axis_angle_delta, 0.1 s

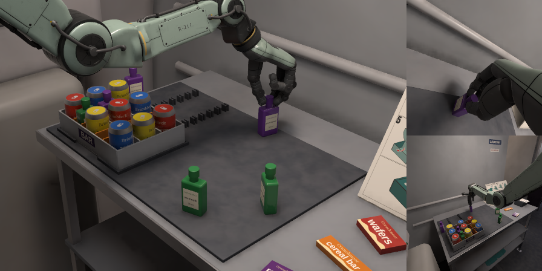R 730 -354 966, 0 -1 -100, 68 -73 0, 12, tips 20 40 148, 31 70 150, 8 71 150, -13 48 75. Camera -464 -716 1556, 80 36 -49, 40 -91 -1

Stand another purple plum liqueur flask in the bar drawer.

position: -0.2 0.2 1.8; gripper: 0.0; thumb: 0.1 1.0 -0.3; index: -0.1 -0.5 -0.2; middle: 0.0 -0.5 -0.2; ring: 0.0 0.0 -0.3
